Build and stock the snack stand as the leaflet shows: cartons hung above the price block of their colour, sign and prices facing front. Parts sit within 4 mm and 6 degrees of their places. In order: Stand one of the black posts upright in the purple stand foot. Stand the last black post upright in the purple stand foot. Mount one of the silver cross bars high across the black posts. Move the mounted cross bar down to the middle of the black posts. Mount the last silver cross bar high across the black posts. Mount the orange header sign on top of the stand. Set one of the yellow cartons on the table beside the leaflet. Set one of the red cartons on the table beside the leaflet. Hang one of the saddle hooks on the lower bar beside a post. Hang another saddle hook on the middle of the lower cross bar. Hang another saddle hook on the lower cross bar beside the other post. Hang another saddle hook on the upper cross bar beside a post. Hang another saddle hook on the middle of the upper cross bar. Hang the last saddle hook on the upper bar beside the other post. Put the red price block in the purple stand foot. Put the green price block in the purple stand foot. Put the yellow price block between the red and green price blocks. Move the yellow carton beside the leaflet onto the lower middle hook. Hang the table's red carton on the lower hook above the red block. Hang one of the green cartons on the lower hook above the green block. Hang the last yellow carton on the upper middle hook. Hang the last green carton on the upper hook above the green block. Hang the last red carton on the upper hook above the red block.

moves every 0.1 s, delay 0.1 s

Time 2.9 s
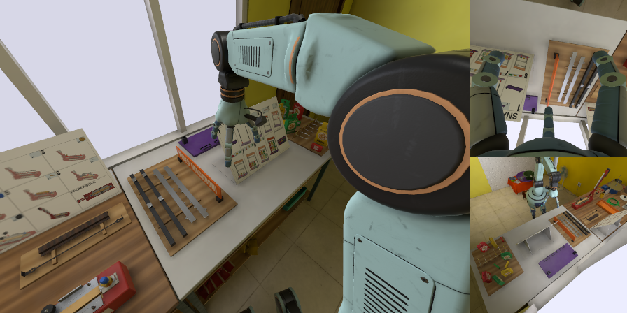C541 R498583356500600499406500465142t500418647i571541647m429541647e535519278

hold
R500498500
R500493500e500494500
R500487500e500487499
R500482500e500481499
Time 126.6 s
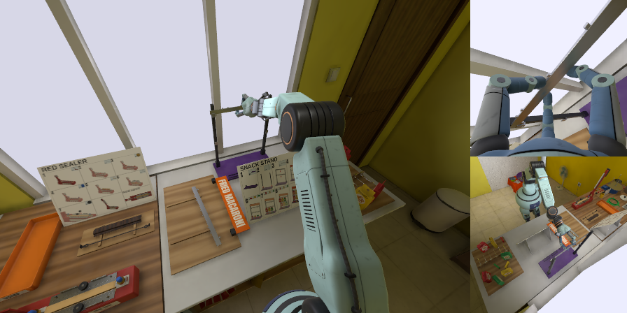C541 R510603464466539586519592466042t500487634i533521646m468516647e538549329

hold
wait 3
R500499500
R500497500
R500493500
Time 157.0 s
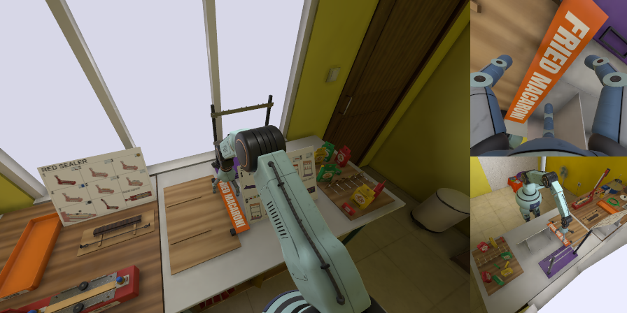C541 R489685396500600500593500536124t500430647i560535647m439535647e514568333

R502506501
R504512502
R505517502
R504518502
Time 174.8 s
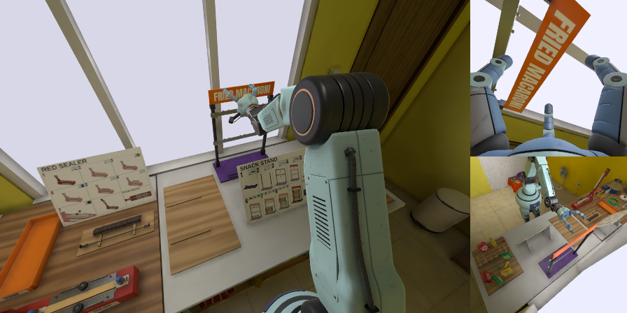C541 R504579442464500593498400499124t500430647i561535647m439535647e537531311

B499477500
B499473500
B500469500
B500466500
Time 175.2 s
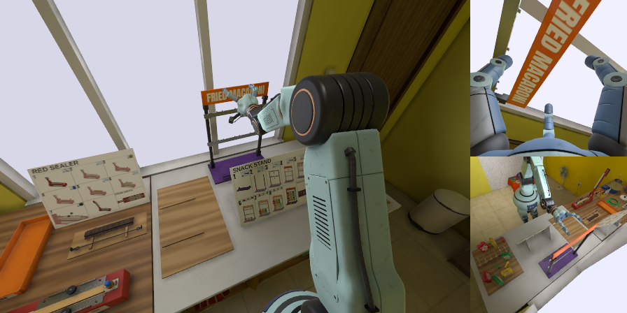C541 R504579442464500593499400499124t500430647i561535647m439535647e536531311

B499465500
B499465500
B500465500
B500467500
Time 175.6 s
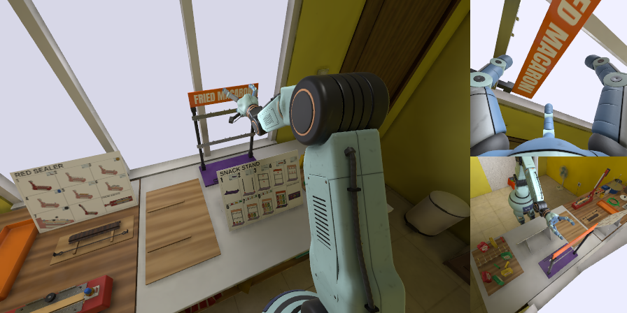C541 R504579442464500593499400499124t500430647i561535647m439535647e536531311

B499471501
B499475501
B500479500
B500485500
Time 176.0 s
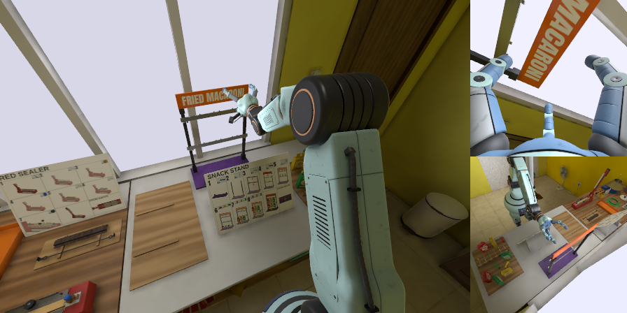C541 R504579442464500593499400499124t500430647i561535647m439535647e536531311

B500491500
hold
hold
hold
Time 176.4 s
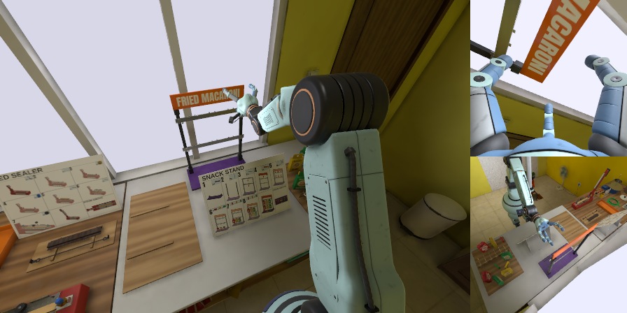C541 R503579442464500593499400499124t500430647i561535647m439535647e536531311

hold
hold
R507504502498501500500t500506500i494496500m506496500
R515510503496503500500t500511500i489494500m510494500
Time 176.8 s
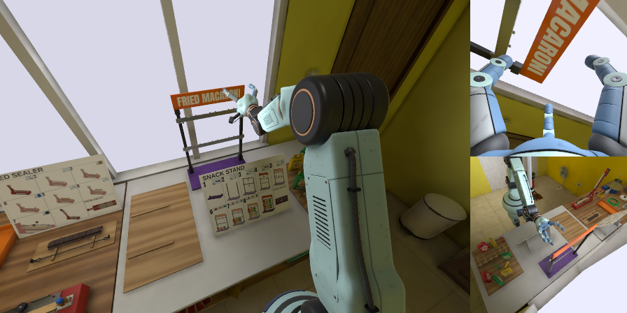C541 R504579442464500593499400499124t500430647i561535647m439535647e536531311

R531519506492507501500t500510500m509494500
R545528507488511501500t500506500i495497500m504497500
R553532506485512501500t500496500i498498500m503499500
R553533503485513502500t500500501i492495500m509495500
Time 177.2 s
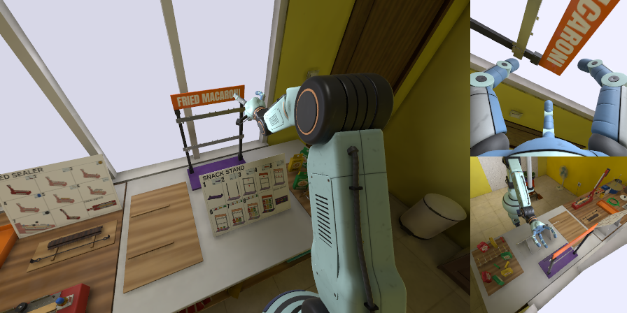C541 R516587444474510596500401510102t500441647i551530646m448529647e539532312

R555533500485514502500t500501500i499500500m501500500
R555533496485513503500t500504500i497499500m503498500
R555531492485513503500i504502500m497502500
R555532489484514504500
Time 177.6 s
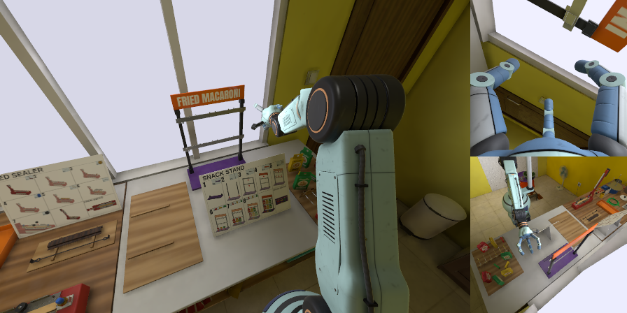C541 R540602444491530595507405531096t500441647i547528647m452528647e545532313

R554531485484515504500
R553530482485515504500i501501500
R552528479485514505500m499500500
R552528475485515506500
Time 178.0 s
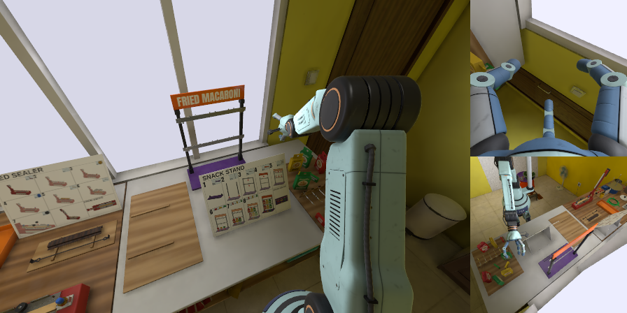C541 R564616437507551586521415549099t500442647i550529647m451529647e550533314

R551526471485515506500
R550526467484516507500
R548523464485516508500
R546522461485516508500
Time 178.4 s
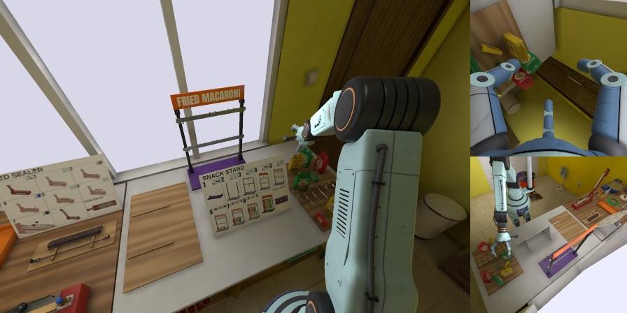C541 R586629424519570569541431559099t500442647i550529647m450529647e557533313

R543521458484517509500
R540520455484517509500
R536519451484518510500
R532518448484518511500
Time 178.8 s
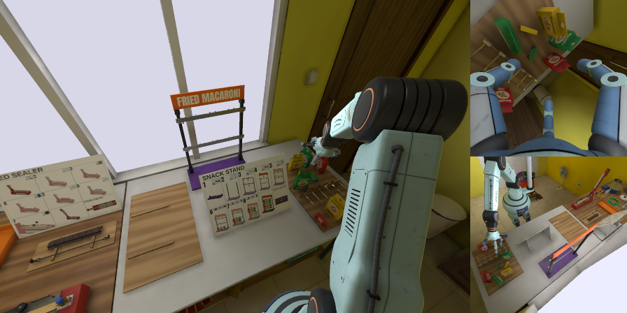C541 R604638405522586546564451559099t500442647i550529647m450529647e564533311

R528517445484518512500
R523517444483518513500
R516522443483518513500
R509527447483516513500
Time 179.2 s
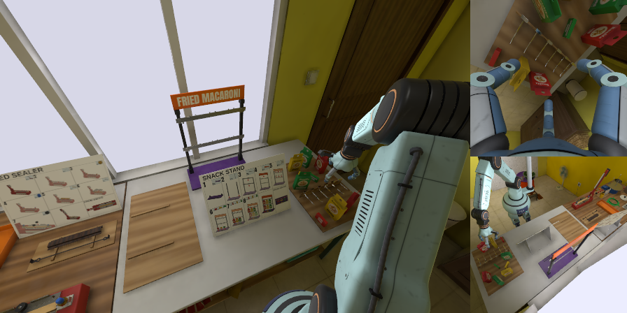C541 R616646381514597520585478548099t500442647i550529647m450529647e571533309

R503533463487510510500
R499535479492505506500
R498528490
R499516497
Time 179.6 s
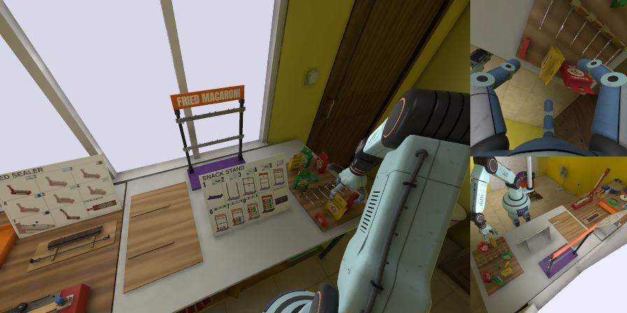C541 R617660364501600501594499535099t500442647i550529647m450529647e579538311

R500507499499500500500
R500502500
hold
hold
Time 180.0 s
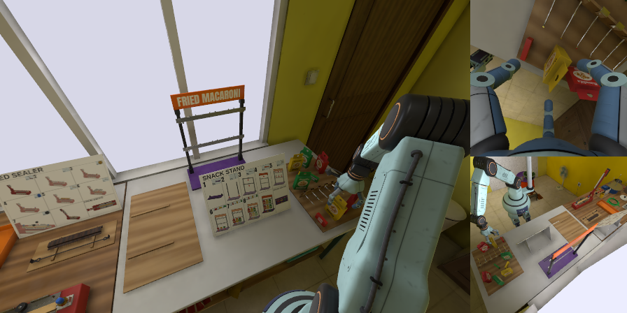C541 R617664363501600499594500535099t500442647i550529647m450529647e580540313

hold
R500503500
R499506500
R498512500
R496518500
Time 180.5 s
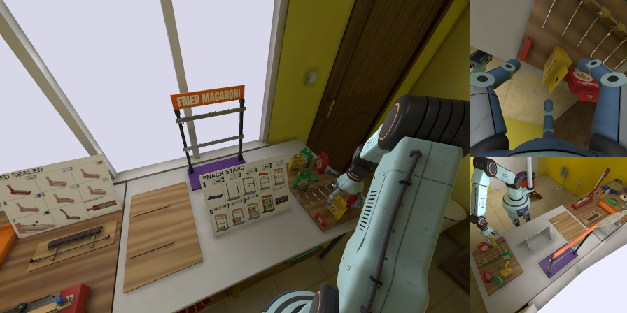C541 R617665363501600499594500535099t500442647i550529647m450529647e580541314

R496521500501499501500
R496519499
R498513499
R498508500
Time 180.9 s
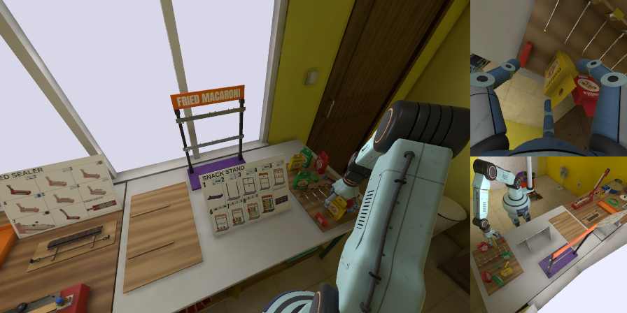C541 R615673363500600499594500535099t500442647i550529647m450529647e582545317

R499504500
hold
hold
Ri491494500m509495500
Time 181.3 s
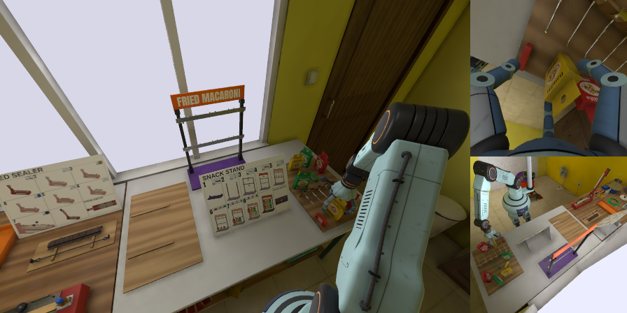C541 R615675362500600500594500535099t500442647i550529647m450529647e582546318

Ri490494500m510495500
Ri490494500m510495500
Ri491495500m509495500
Ri490496499m510495499
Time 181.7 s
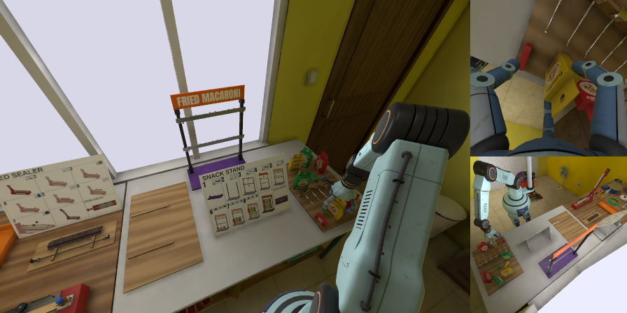C541 R615675362500600500594500535089t500442647i544524647m456524647e582546318

Rm510497499
Ri491499499
Rm509499499
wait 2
R500496500
R500491500
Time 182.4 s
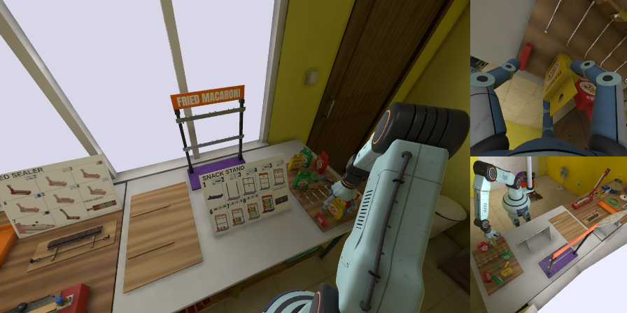C541 R615675362500600500594500535087t500442647i543522647m457522647e582546318

R500482500
R499474501
R491467503501499499500
R481466504502499499500
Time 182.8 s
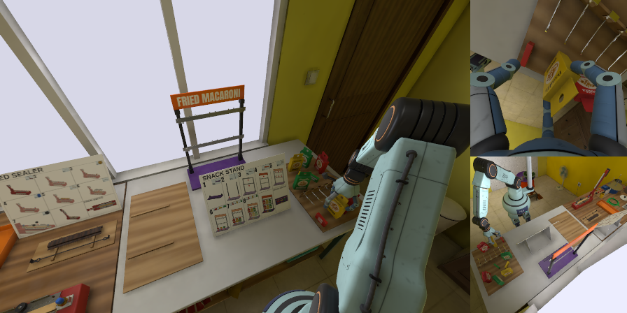C541 R615668363500600500594500535087t500442647i543522647m457522647e580542315

R463475500500498500500
R447487495498498500500
R439497490497498500500
R437501485497498501500
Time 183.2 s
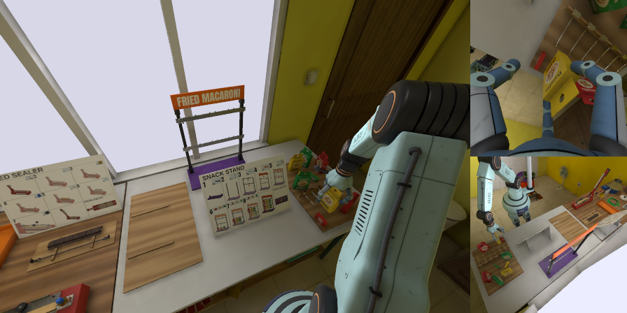C541 R600658363501600500593499538087t500442647i543522647m457522647e569533309

R438502482497499502500
R439502481
R438501481500502501500
R438500482502503500500
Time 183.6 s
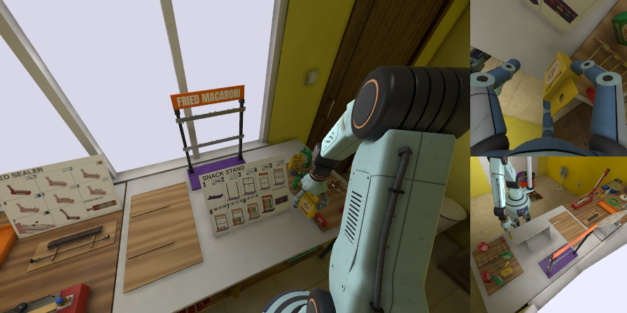C541 R573658355501600497592501540087t500442647i543522647m457522647e556527306

R437499483504502501500
R439501484506502502500
R449513483503501502500
R461525482499500501500
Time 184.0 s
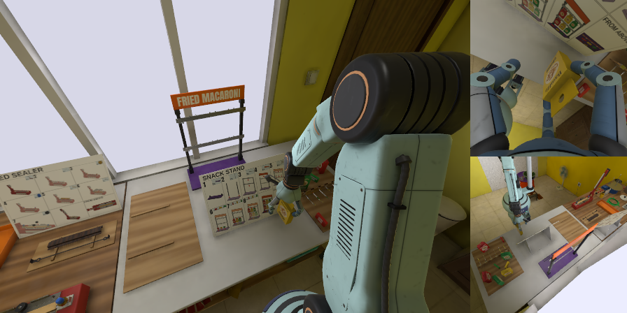C541 R547658348501600503593498536087t500442647i543522647m457522647e544523299

R477532486497500501500
R491531491
R499522496499500501500
R501512498
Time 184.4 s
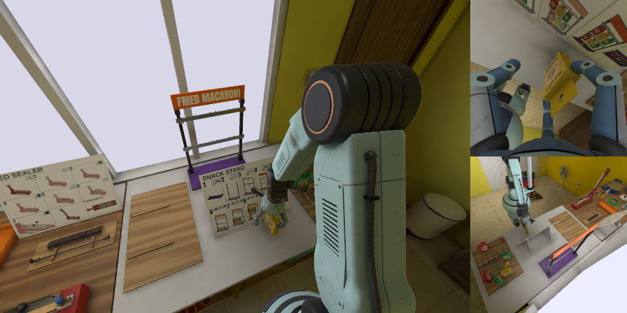C541 R536670342500600501593499536087t500442647i543522647m457522647e539528306

R500505500
R500501500
hold
hold
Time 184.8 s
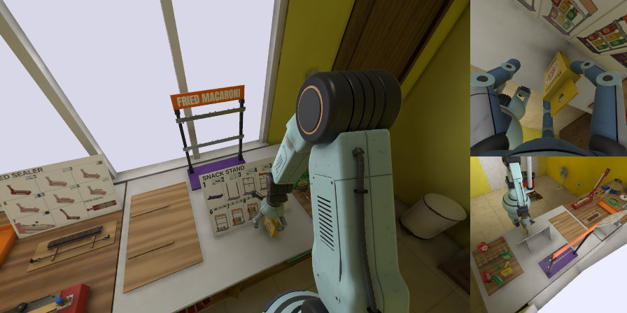C541 R536673341500600500593500536087t500442647i543522647m457522647e538530309

hold
R501503501
R502506501
R502507501
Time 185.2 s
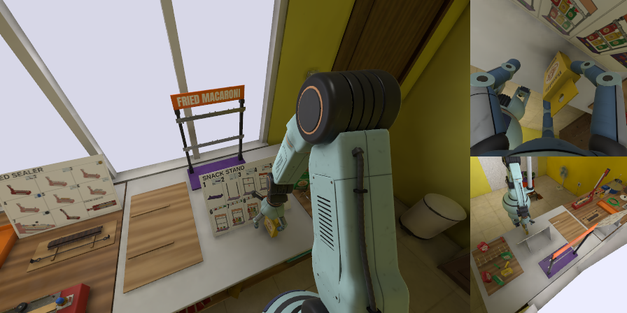C541 R536674342500600500593500536087t500442647i543522647m457522647e538530310

R502505501500500499500
R501504500
R500503500
hold
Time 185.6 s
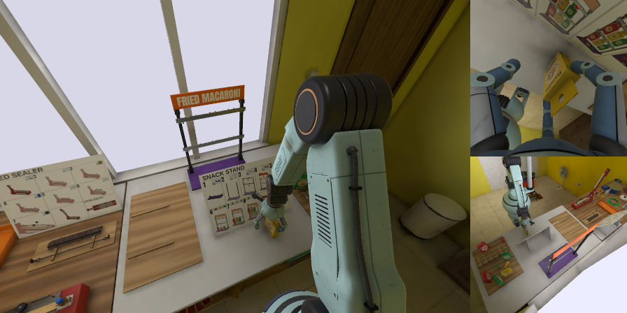C541 R537676342501600500593499536087t500442647i543522647m457522647e538532312

hold
hold
R500501500
hold
R500501500
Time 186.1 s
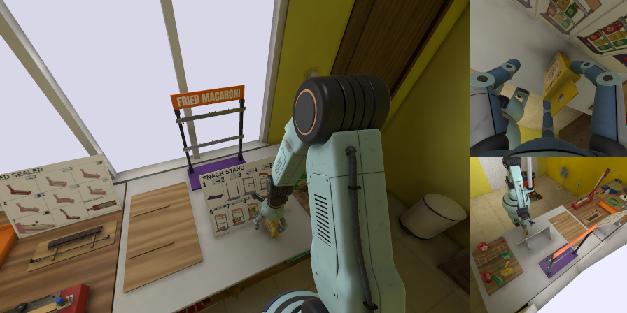C541 R537677342501600500593499536087t500442647i543522647m457522647e538532313

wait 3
R500501500
R500502500
hold
hold
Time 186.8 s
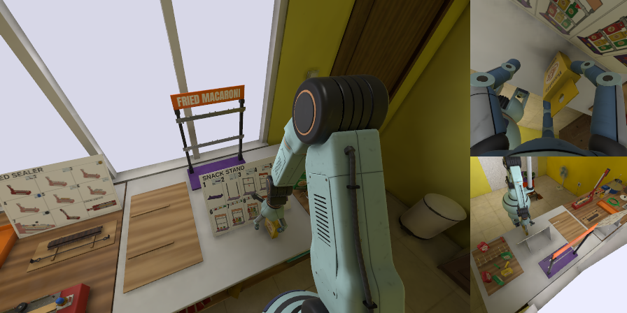C541 R537677342501600500593499536087t500442647i543522647m457522647e538533313

hold
Ri496500500m504499500
Ri499500500m500500501
R499501500t500498500i502501500m498501500
R498501499t500495500i503502500m497502500
Rt500497500i504502500m497502500
R499499500t500501500
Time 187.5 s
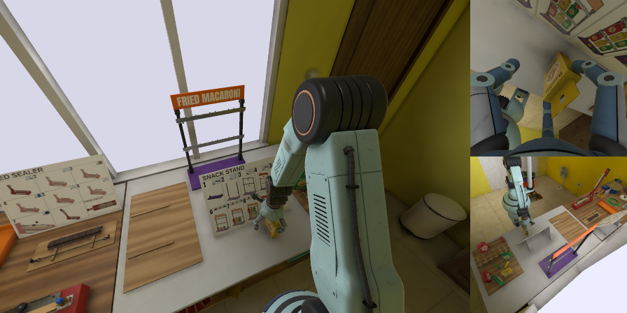C541 R536678342501600500593499536092t500440647i545523647m455523647e538533313

R500496500i505504500m495504500
R500491500i503504500
R500482500t500502500m497504500
R500473502501500500500
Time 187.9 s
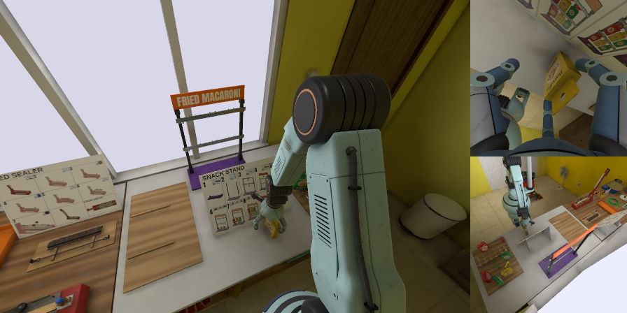C541 R536676342501600500593499536099t500441647i550527647m450527647e538531311

R502467509503501501500
R506466518504504501500m500501500
R518472532504510500500
R530480543504515500500
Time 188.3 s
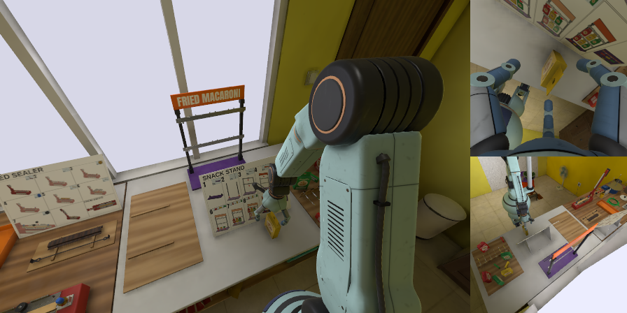C541 R537663346500600504594499534099t500442647i550528647m449529647e540524301

R541489546502519500500
R548496543500521500500i500501500
R555500538499522500500
R558502534499522500500
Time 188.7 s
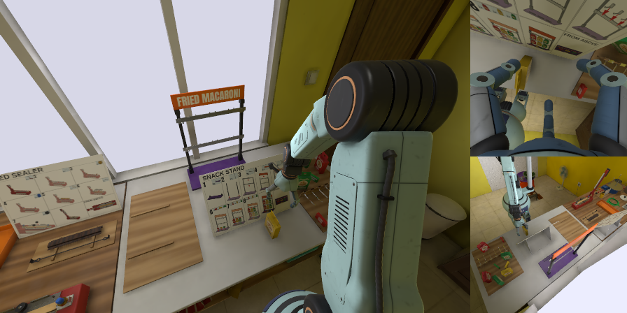C541 R553657364501600507600499508099t500442647i550528647m450529647e547527306

R560501529499521500500
R562500525499521500500
R563498520500520500500
R564496516500520500500
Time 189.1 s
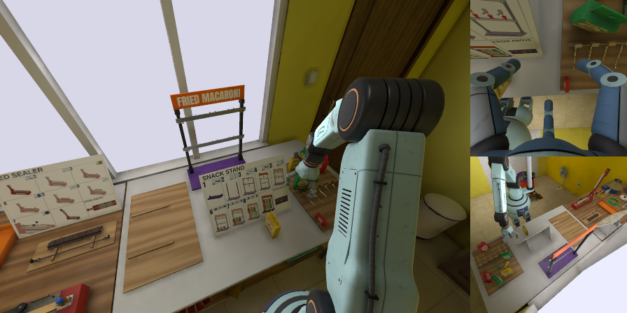C541 R579657377501600504597500476099t500442647i550529647m450529647e560534314

R565494512501520499500
R564494508501519499500
R565493503501518499500
R566493499501518500500
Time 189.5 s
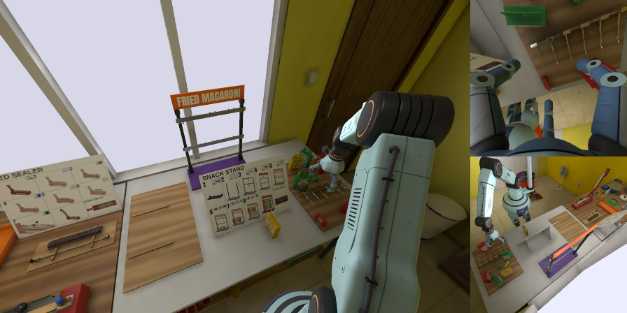C541 R607655383502600504586500449099t500442647i550529647m450529647e573541318

R562498493500518500500
R556507488498517501500
R537522488497512501500
R518532490498506501500
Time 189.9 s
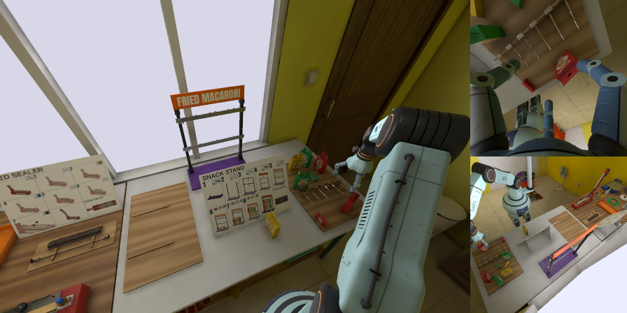C541 R634654380501600502569501428099t500442647i550529647m450529647e587550318

R505527495499502501500
R501515498
R500507500
R499502500500500499500
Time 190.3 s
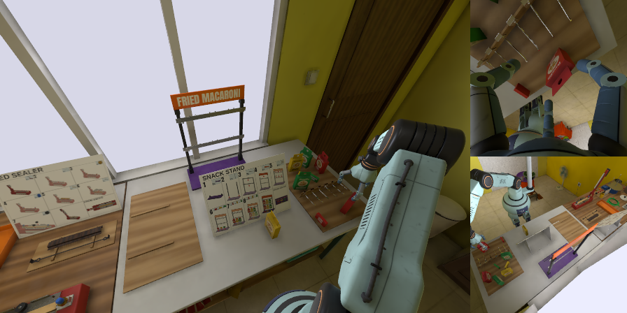C541 R638665377499600500565500424099t500442647i550529647m450529647e592556320

hold
hold
hold
R500503500
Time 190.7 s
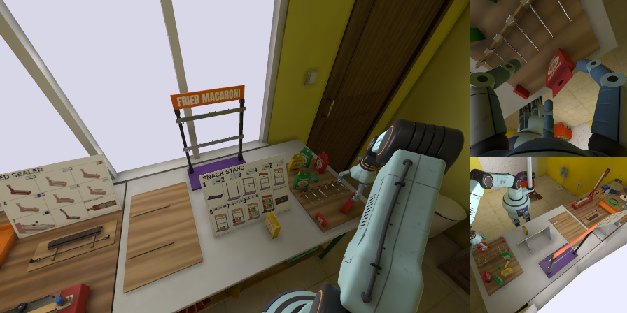C541 R638665377500600500565500424099t500442647i550529647m450529647e592556320

R500506500
R500511500
R500515500
R501517500
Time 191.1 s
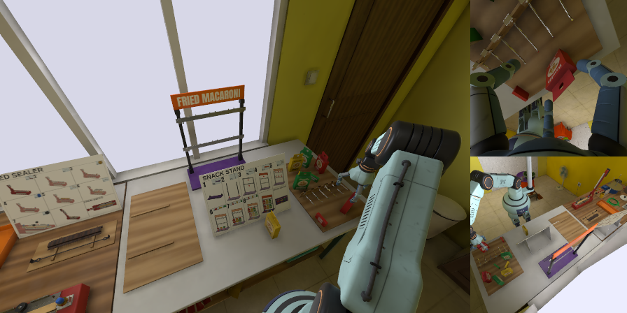C541 R638669377500600500565500424099t500442647i550529647m450529647e592558321

R501517500
R500513499
R500507500
R500503500
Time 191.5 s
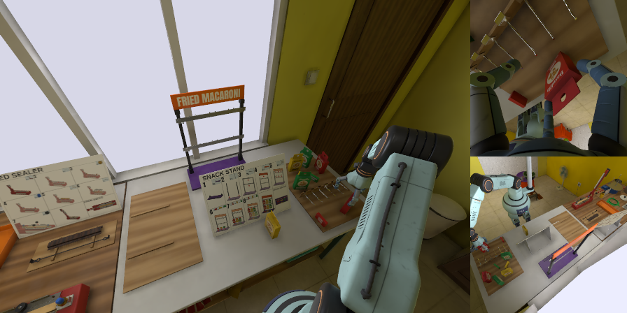C541 R638675377500600500565500424099t500442647i550529647m450529647e594562322

hold
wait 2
Ri490494500m510494500
hold
Ri490494500m510494500
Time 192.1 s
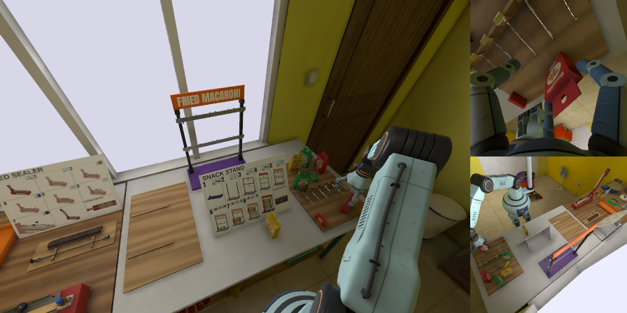C541 R638675377500600500565500424097t500442647i548528647m451528647e594562323

Ri491495499m510495499
Ri490496499m510496499
hold
Rm509499499
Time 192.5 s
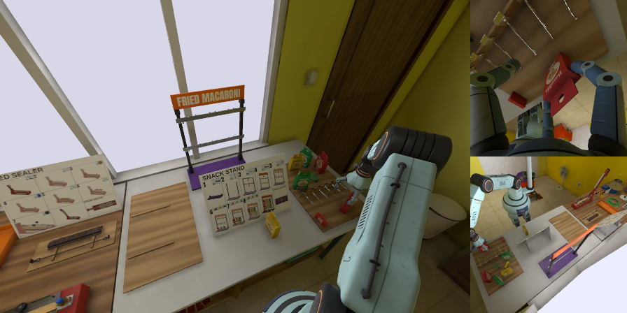C541 R638675377500600500565500424087t500442647i543522647m457523647e594562323

hold
Ri491499499
hold
hold
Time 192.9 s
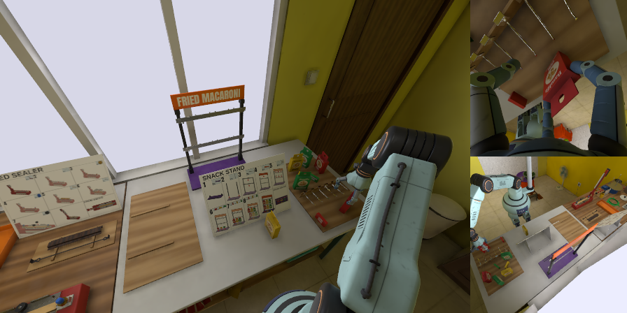C541 R638675377500600500565500424087t500442647i543522647m457522647e594562323

R500496500
R500491500
R500481500
R499473501500499500500
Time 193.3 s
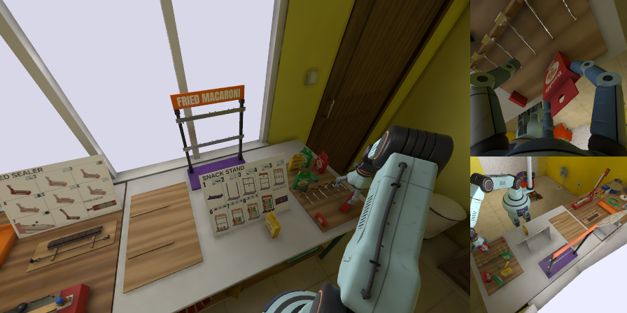C541 R638674377500600500565500424087t500442647i543522647m457522647e593561322

R493467504502496499500
R483467508503491497500
R464478507502484498500
R447492504501478499500
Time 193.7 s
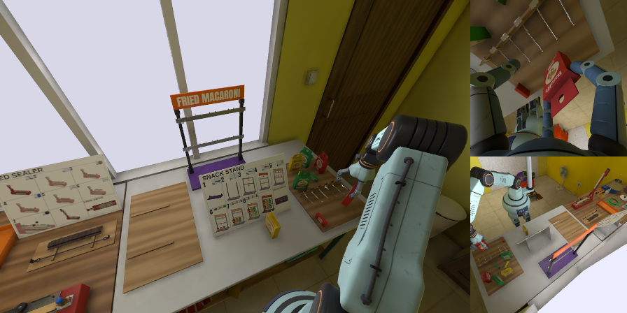C541 R635661379502600503570500429087t500442647i543522647m457522647e588552319

R439501499500475499500
R436504493499473499500
R437504487499473500500
R437502484500473500500
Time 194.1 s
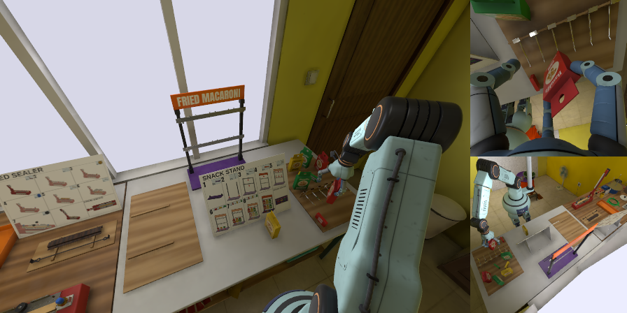C541 R610660379503600504591499458087t500442647i543522647m457523647e575542317

R439499480500473500500
R440497475500472499500
R443497471500472499500
R447500468500473500500
